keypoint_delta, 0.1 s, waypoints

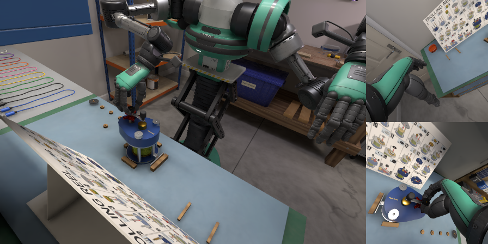R -121 338 490, -3 100 -1, -74 -3 -67, 16, tips 16 31 124, 23 61 125, 6 63 125, -10 40 65, -21 39 59. L 337 219 337, 0 100 0, 56 0 83, 96, tips 15 12 123, 21 -106 124, 4 -106 125, -13 -107 122, -28 -104 102. Base. Camera 525, 8 60 79, 99 -12 0

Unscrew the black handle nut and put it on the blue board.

R497499503482500493530501502t500510497i499494498m499494498r500500496l500501496 L500500500500499500500499500 B500500500
